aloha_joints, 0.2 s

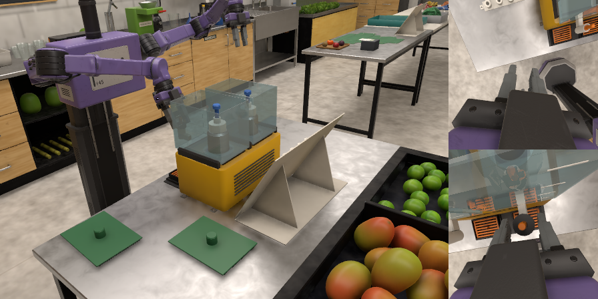R joints 107 20 73 104 -81 -87 113, 531 -5 226, 49 0 -87, -1 -100 0, 49. L joints 132 79 79 96 -31 -128 42, 475 428 427, 27 -12 -96, -40 -92 0, 26. Torso joints 736. Base. Camera 1455 -805 718, -60 66 -45, 76 65 -4
[2.305, 1.376, 1.377, 1.683, -0.544, -2.226, 0.734, 0.27, 1.866, 0.353, 1.282, 1.808, -1.418, -1.520, 1.977, 0.52, 0.736, 0.000, 0.000, 0.000]

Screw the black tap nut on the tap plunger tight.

[2.305, 1.376, 1.377, 1.683, -0.543, -2.227, 0.735, 0.27, 1.751, 0.544, 1.389, 1.880, -1.494, -1.290, 1.262, 0.52, 0.736, 0.000, 0.000, 0.000]
